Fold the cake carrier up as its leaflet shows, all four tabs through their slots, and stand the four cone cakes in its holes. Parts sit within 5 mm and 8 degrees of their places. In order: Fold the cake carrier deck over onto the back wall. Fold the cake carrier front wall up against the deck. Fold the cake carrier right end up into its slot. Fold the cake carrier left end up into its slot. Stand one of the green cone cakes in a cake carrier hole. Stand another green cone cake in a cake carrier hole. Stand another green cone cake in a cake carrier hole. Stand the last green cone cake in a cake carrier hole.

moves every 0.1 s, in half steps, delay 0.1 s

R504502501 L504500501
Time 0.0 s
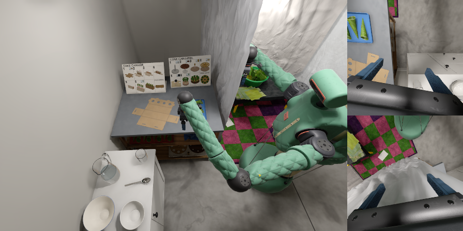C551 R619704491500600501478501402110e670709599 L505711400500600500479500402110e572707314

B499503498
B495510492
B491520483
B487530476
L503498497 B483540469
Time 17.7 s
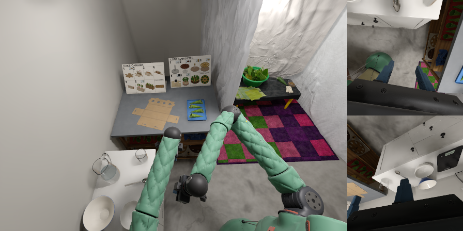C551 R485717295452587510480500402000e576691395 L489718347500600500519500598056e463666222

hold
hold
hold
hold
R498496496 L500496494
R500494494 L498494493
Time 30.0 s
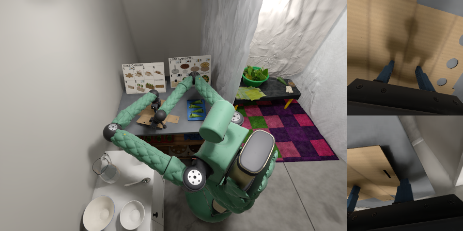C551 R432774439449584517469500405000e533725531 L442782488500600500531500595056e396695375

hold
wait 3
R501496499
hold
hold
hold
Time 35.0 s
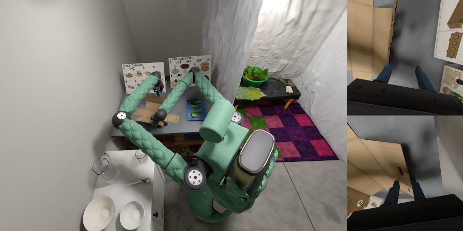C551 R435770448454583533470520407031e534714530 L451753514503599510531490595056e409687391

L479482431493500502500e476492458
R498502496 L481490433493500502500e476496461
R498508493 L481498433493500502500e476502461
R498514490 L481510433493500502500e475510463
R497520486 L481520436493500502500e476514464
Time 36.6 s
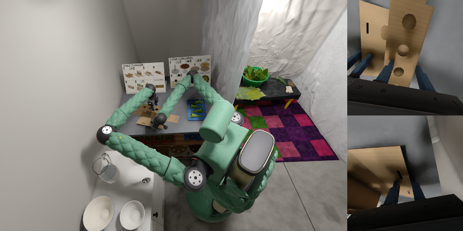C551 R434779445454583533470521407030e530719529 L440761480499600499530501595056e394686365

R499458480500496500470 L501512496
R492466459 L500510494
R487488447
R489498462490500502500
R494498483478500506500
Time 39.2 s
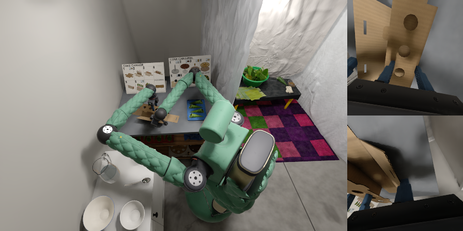C551 R435767446453583530472518406000e534714530 L440762480499600499529501596052e394686365

R511478538521502495500
R511480535520500494500
R508488521
R502494507504500498500
hold
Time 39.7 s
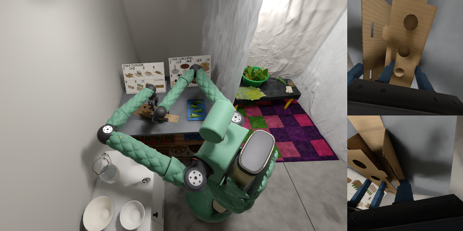C551 R438762454457579543473534410000e536706530 L440762480499600499529501596052e394686365

R500498497
R501498499 L500506494
R505496510507500498500 L500506492
R509494520511500497500 L498506490
R511494524508500497500 L500506489
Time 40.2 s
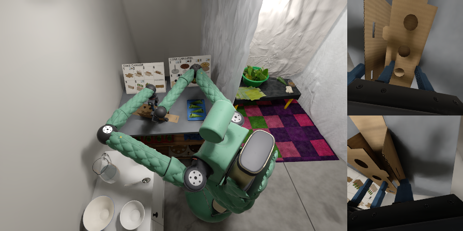C551 R438762455458579545473537411000e536705530 L440762480499600499529501596052e394686365

R509496525 L498506490
R506496520
R505498513 L501506496
R503498508
R503498506
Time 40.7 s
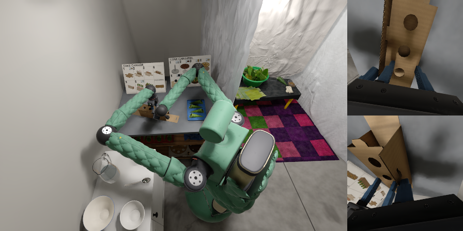C551 R440761461459578548474540412000e541704532 L439762479499600499529501596052e394686364

hold
R501498499501500501500
R497498486
R494500475
R495498479
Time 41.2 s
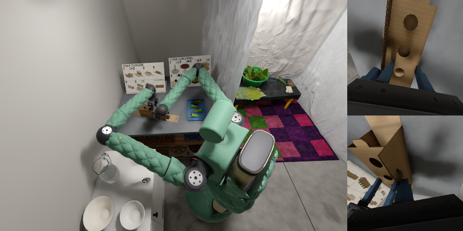C551 R440761461458577548474540412000e541704532 L439762479499600499529501596052e394686364

hold
hold
hold
R543494486497504489500 L496460496
R585490473494508480500 L484420499497500500460e510474501
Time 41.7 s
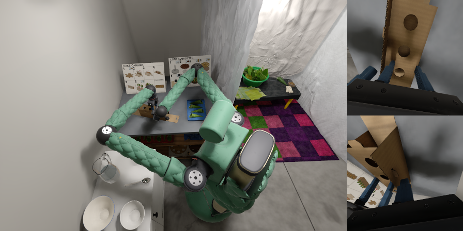C551 R440761459459578548474540412000e538704531 L439761479499600498529502596052e394686364

R602486467494510478500e516476501 L452424507494500503460e510476504
R607486468495510476500e517444494 L418458514492500503460e506500511
R602488473496510475500e522438494 L396484517492500503460e501518520
R603490481495512473500e534432493 L389496519492500503479e502522524
R601490507494512475500e557454507 L392498519490500505500e507524531
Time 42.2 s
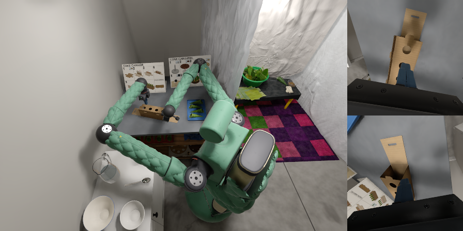C551 R468759451481587546475541412000e543693530 L420748483497600492529508595000e395681363

R600490531495512476500e579486522 L393498520492500506500e507524534
R595502548496512475500e587490521 L395506522492500506500e507528539
R584518548496512475500e577486515 L399520520492500506500e509536546
R559550528496512475500e530514512 L414548515493500504500e507546548
R537572507498510476500e485540510 L424574511493500504500e507558548
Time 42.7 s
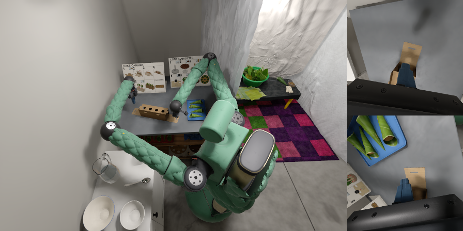C551 R492761460505590543475543413000e563683532 L392752489494598484528518594000e397686371

R517554499499506483500 L430588511492500506500e509566555
R504514498 L444582510493500507500e510562551
R504498496 L470548505e507546537
L493512499e506522522
Le505514515
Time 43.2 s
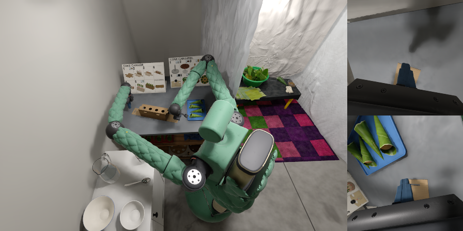C551 R496770461516590542476544414000e561688533 L377771493491597478527524593000e398697379

hold
hold
hold
R499498499 L501500499
L501498499500500500500
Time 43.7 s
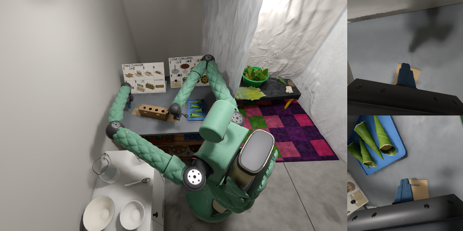C551 R496770461516590542476544414000e560688533 L377771493490597478527524593000e398697379

R500498497 L501498499
hold
hold
hold
R497534500 L505534494
R493566504 L510566493
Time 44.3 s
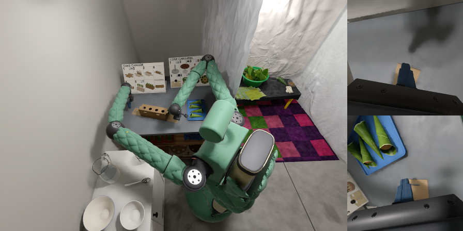C551 R495771461515590542476544414000e560688533 L378771493490597478527524593000e398698380

R493558504 L508560494e501542517
R494524500 L506524497
R497504497 L508500494
R496498496 L510498493
R494496497 L507498496
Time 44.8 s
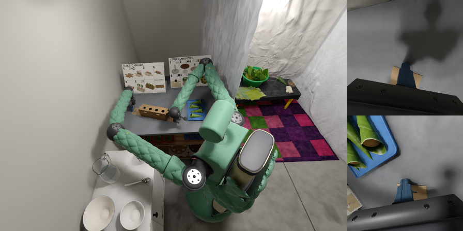C551 R494781462516589542476545414000e557695535 L379782492490597478527524593000e397702379

R496494499 L504496498
R496488499 L504490498
R497486497e504492501 L504486498
R501488496 L501488499
R505494494 L499494499
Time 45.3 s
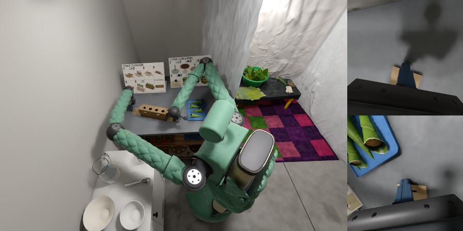C551 R494780462516590542476544414000e557694534 L379780492490597478527524593000e397702379

R504502496 L497502497
R503508497 L500506497
R497504497 L503504497
R493498499 L507498496
R493490499 L507488496
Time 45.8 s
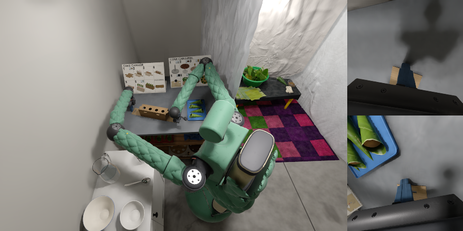C551 R494781462516590542476544414000e557694535 L379782492490597478527524593000e397703380

R496480499 L507480496
R493468499 L511468497
R489458500 L515458495e509490514
R480448503 L522450494e510480510
R473444505 L528446491
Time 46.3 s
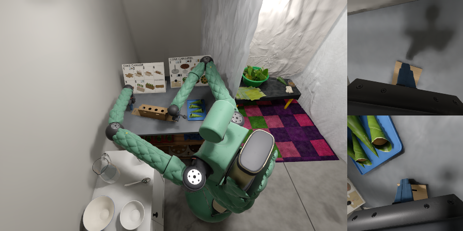C551 R492774463516590541476544414000e558691534 L381775491490597478527524593000e397699378

R469446507 L531446488
R463452507 L536450488500498497500
R456458508500500503500e491484492 L543456486498500496500
R452464510500500506500e488486492 L548462484498500496500
R451470511502500504500 L550472481
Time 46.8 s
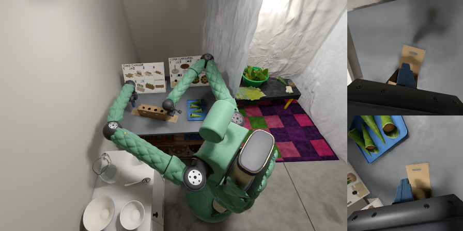C551 R482761466515590541475544414000e558684532 L391762489492597478528524593000e397691375

R451478511502500504500 L549478483500500497500e503492503
R458488510 L543486486
R468492508 L535492489
R477494504 L525496491
R487494499 L512494493
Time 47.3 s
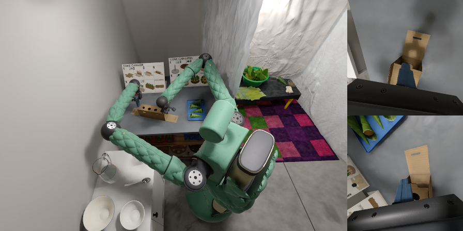C551 R471758469513590542474544414000e554683530 L403758485493597478528524593000e397687372

R494488497e494490495 L507486496
R500478497e501468487 L503476497
R503466497e507458484 L501466496
R504456496e508466488 L497458497
R511448494e512476493 L490448502
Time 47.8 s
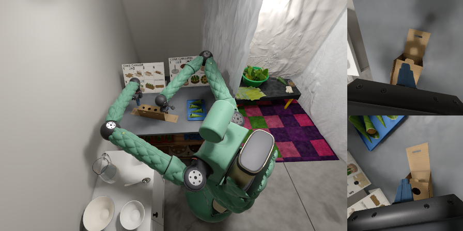C551 R470752469512590542474544414000e554676527 L404753485493597477528524593000e397685371

R517448494 L483448503
R513464495 L487464502
hold
hold
hold
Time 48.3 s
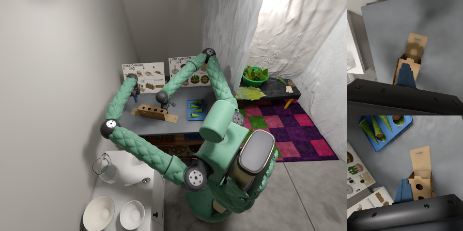C551 R472744469512590542474544414000e559670526 L401745486493597478528523593000e399682371

hold
R501496496
R503494494 L503494494
R503494494 L503494494
R503496494
